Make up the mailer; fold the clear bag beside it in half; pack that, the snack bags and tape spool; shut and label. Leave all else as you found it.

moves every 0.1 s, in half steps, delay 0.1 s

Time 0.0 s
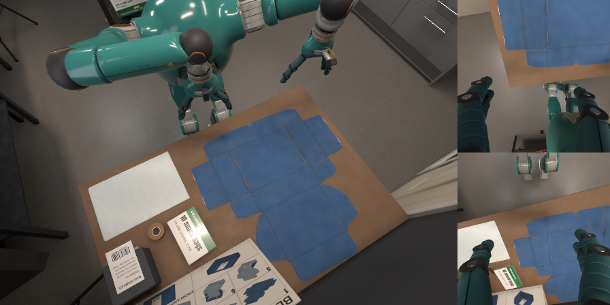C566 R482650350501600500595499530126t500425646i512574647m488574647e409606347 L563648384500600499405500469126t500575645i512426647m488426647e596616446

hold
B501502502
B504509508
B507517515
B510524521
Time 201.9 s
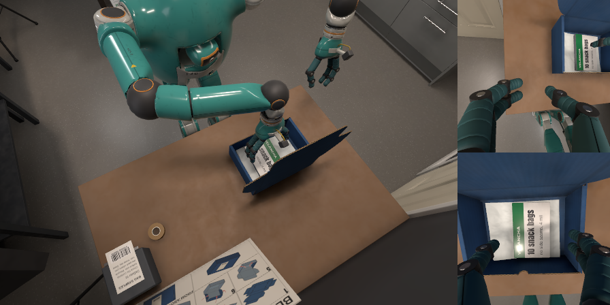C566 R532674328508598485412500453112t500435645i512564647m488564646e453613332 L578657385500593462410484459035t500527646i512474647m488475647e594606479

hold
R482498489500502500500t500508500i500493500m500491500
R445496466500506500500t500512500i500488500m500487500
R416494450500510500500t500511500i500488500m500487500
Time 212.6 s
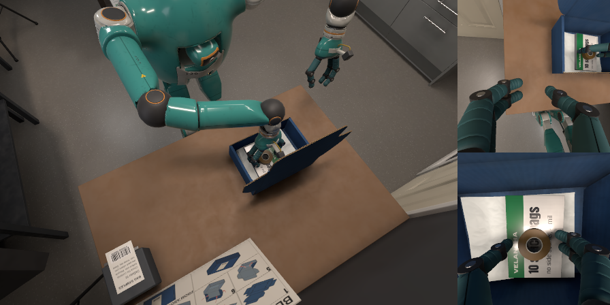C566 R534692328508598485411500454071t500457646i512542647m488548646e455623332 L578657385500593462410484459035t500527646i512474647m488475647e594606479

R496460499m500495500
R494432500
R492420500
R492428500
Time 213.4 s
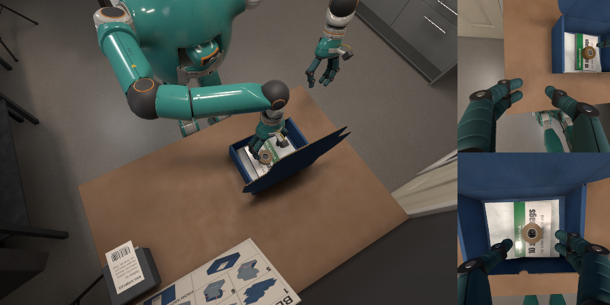C566 R532674328508598484412500453068t500457646i512542647m488542647e453613332 L578658385500593462410484459035t500527646i512474647m488475647e594606479

R476464498500498500500t500505500i500495500m500495500 L502490484498512499500
R455428492501494498500t500512500i500488500m500488500 L507482467495526496500
R449426482498484493500t500512500i500488500m500488500 L507478458495530496500
R455446475496472493500t500511500i500488500m500488500 L507478460495530496500
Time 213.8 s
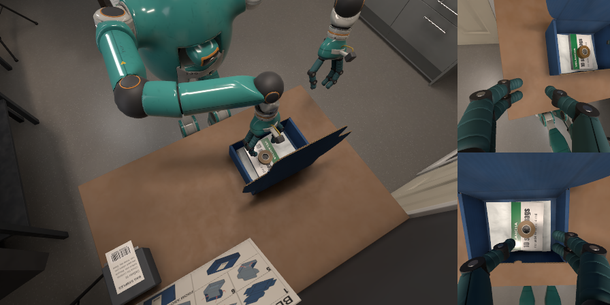C566 R526664327510598484413501450054t500464646i512535647m488535647e448609330 L579655380497592461406484471035t500527646i512474647m488475647e596608477

R462460471496466491500t500509498i500493499m500493499 L507478460495530496500
R469468471496466491500t500503500i500497500m500497500 L509478461493530496500
R469474469496466491500t500509498i500493498m500493499 L509480459493530496500
R469474469496466491500t500518494i500485496m500486496 L509480461495530495500
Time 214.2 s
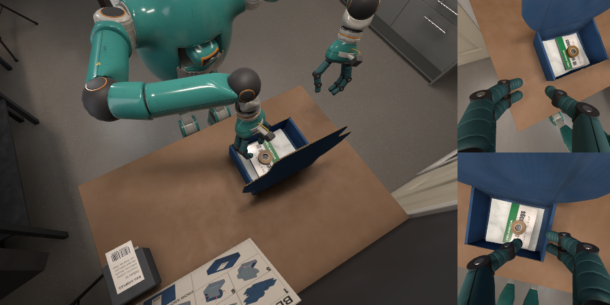C566 R518655321521597485428504430037t500473645i512527647m488527646e433606326 L581650372489590458401486494035t500527646i512474647m488475647e599615468

R471472471495466488500t500499500i500500501m500500501 L507480460495530495500
R471472471495466488500t500493502i500505501m500504501 L507478460495530496500
R469472469496466491500 L509478461495530496500
R469472469496468491500 L509478459495530496500
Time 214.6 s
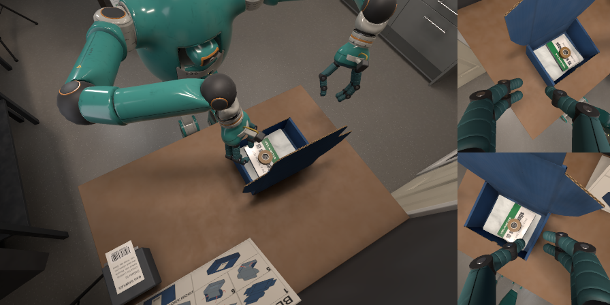C566 R511649315532594488449506414031t500476645i512524646m488524646e421607324 L582645363482589459402489517035t500527646i512474647m488475647e600620457

R471472469496466491500e454500500 L509480459495530496500
R471472469494466490500e458500501 L507478460493530494500
R471472469495466488500e458506501 L509478459493528494500
R473476470496466491500 L510480457493528494500
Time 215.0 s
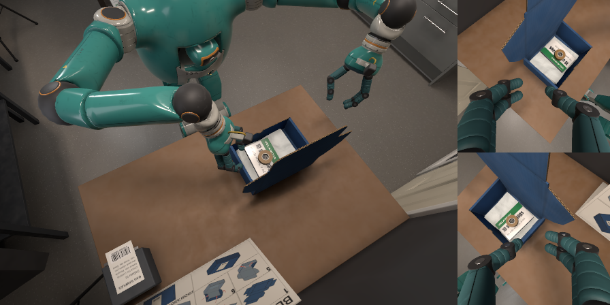C566 R505643308541591494473506404035t500473645i512526646m488526646e411607324 L584641354476588460409493540035t500527646i512474647m488475647e599622446

R480476466494466492500 L511484453493530494500
R492478461492466492500 L514486450494528492500
R510486455489466495500 L515492444492528492500
R528496452486468496500 L514498442491528489500
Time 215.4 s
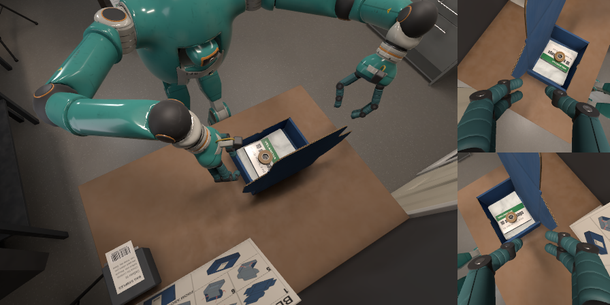C566 R502638300548588502499502400035t500473645i512526646m488526646e407609324 L586637344471588462419499559035t500527646i512474647m488475647e596622432

R543516456484470498500 L507518444491526487500
R546532467484472500500 L499532450491522489500
R529526483490484499500 L498524470493512494500
R510508494 L498508491499504498500
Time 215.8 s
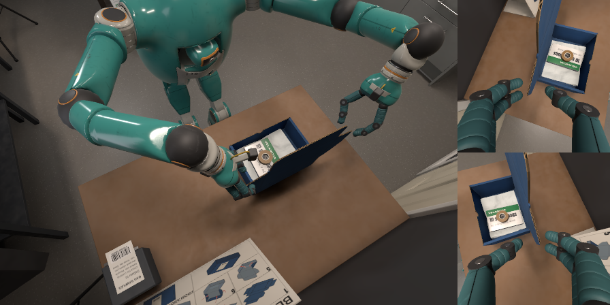C566 R510642292548588503521492403035t500473645i512526646m488526646e418612323 L587642332470587462432508573035t500527646i512474647m488475647e592622421

hold
hold
R511516499500498500500t500504500i500497500m500496500 L496516491t500495500i500504500m500504500
R522532496t500505500i500496500 L493532481i500505500m500505500
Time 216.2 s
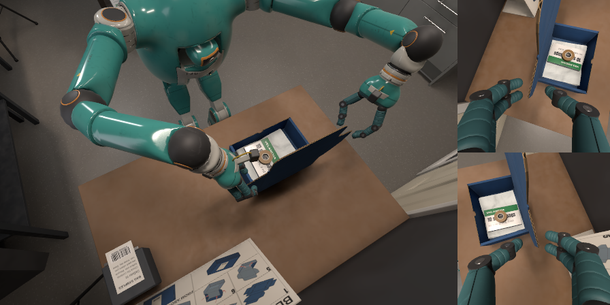C566 R511642292548588502521491403035t500473645i512526646m488526646e419612323 L587642332470588462432509573035t500527646i512474647m488475647e591623420

R524538494m500496500 L492538477t500495500i500505500m500505500
R519532497498498499500t500505500i500496500m500496500 L493532481t500495500i500505500m500505500
R513520499t500504500i500496500m500496500 L495520488t500495500i500505500m500505500
Rt500504500i500496500m500496500 Lt500495500i500505500m500505500
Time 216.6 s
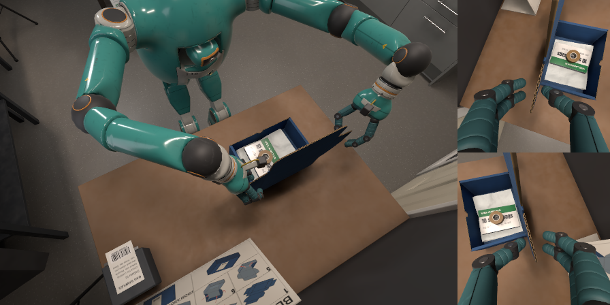C566 R515649291548588503523490403024t500480645i512522646m488521646e423616323 L585650328470588462432509573023t500520646i512480647m488480647e590626418

Rt500504500i500496500m500496500 L500500500500498500500t500495500i500505500m500505500
Rt500504500i500496500m500496500 Lt500495500i500505500m500505500
Rt500504500i500496500m500496500 Lt500495500i500505500m500505500
Rt500504500i500496500m500496500 Lt500494500i500505500m500505500
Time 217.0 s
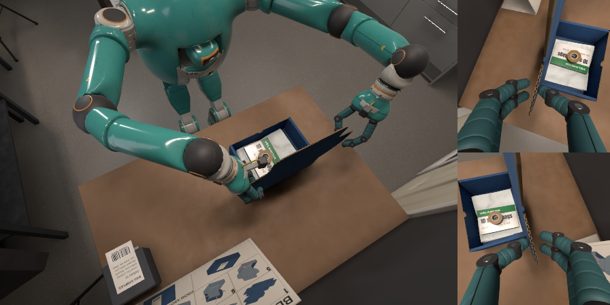C566 R516650291548588503523490403015t500484645i512517646m488516646e423616323 L585650327471588462432509573011t500515646i512486647m488486647e590626417

Rt500504500i500496500m500496500 Lt500499500i500505500m500505500
Rt500504500i500496500m500496500 Li500505500m500505500
Rt500504500i500496500m500496500 Li500505500m500505500
R500500500502502501500t500499500i500496500m500495500 L499500502501498502500t500498499i500501499m500501499
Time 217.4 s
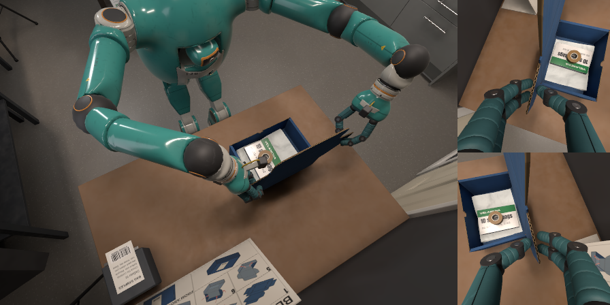C566 R516650291548588503523490403006t500489645i512513646m488512646e423616323 L585650327471588462432509573004t500513646i512492647m488491647e590626417

R496500505508514502500i500496500m500495500 L495500505505488505500t500493497i500502498m500503498
R495500511514526502500i500496500m500501500 L491500510509476511500t500489496i500504497m500506497
R496500515516532500500i500496500m500501500 L491498512511470513500t500489495i500506497m500508496
R498500516518532501500i500496500 L489498509511468513500t500491496m500510496
